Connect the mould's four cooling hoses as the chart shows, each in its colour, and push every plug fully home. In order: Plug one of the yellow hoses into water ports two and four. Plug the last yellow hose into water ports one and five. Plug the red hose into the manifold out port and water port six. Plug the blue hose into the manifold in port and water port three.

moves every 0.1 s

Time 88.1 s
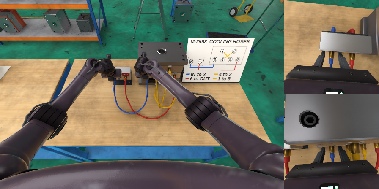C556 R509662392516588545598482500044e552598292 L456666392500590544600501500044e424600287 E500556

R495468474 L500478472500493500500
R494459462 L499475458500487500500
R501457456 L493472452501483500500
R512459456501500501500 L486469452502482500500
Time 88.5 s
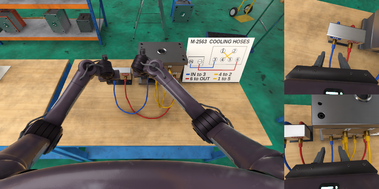C556 R507647379515587547599483500044e558607284 L455656378494590544599500513044e420609275 E500556

R531469462502500503500 L480466456503484501500
R548478469502500505500 L476462462504487502500
R556484474503500506500 L474463467504488502500
R557485475503500506500 L474466470503489502500e537517476
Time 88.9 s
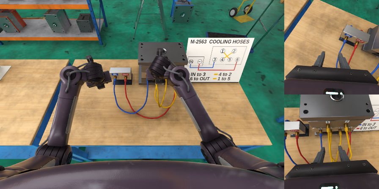C556 R522634364509586550599489500044e566619266 L445641361483587547594499535044e431620261 E500556

R555485476503500506500 L479474476502492501500e528510483
R551486477502500506500 L485483483501495501500
R539490482501500504500 L491491491500497501500
R526495488501500502500 L496496497
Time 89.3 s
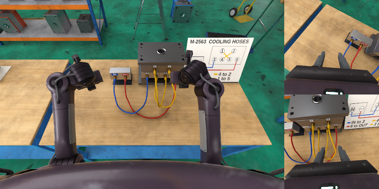C556 R546628354500584554600500500044e555625250 L436631352477585548589500545044e439623256 E500556

R515498494500500501500
R506499497
R502499498
hold
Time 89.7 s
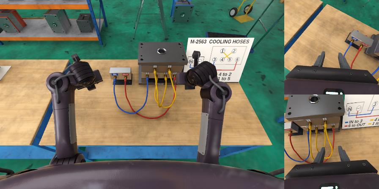C556 R550627352499584554600501500044e551625247 L436630352476585547589500545044e440623255 E500556

hold
hold
hold
hold
R500500500
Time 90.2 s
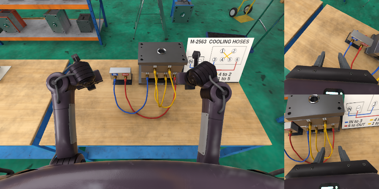C556 R550627352500584554600500500044e551625247 L436630352476585547589500545044e440623255 E500556

L500500500
hold
L500499499
hold
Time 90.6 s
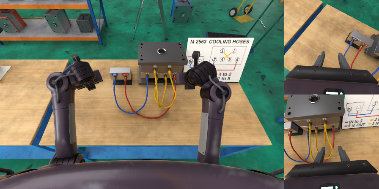C556 R550627352500584554600500500044e551625248 L436631352476585547589500545044e440623255 E500556

R500499499
hold
hold
hold
